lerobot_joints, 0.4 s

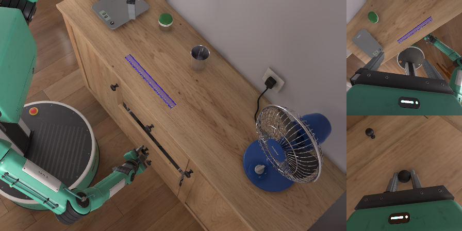R joints 51 21 -115 63 -135 -15 -128, 556 -9 84, 31 77 -56, -62 61 50, 34. L joints 147 41 -118 98 131 -98 49, 507 232 838, 0 0 -100, 0 -100 0, 110. Torso joints 507. Camera 653 -590 1714, 2 44 -90, 99 9 6
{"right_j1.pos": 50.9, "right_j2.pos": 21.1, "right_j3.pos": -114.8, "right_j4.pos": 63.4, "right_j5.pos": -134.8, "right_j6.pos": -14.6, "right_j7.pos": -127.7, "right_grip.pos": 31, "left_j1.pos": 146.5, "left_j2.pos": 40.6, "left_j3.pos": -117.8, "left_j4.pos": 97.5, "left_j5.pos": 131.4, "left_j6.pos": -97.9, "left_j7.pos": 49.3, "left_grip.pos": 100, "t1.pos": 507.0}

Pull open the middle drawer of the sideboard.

{"right_j1.pos": 46.0, "right_j2.pos": 32.7, "right_j3.pos": -110.3, "right_j4.pos": 74.8, "right_j5.pos": -136.1, "right_j6.pos": -13.5, "right_j7.pos": -135.5, "right_grip.pos": 0, "left_j1.pos": 146.5, "left_j2.pos": 40.8, "left_j3.pos": -117.8, "left_j4.pos": 97.7, "left_j5.pos": 131.4, "left_j6.pos": -97.8, "left_j7.pos": 49.4, "left_grip.pos": 100, "t1.pos": 507.4}
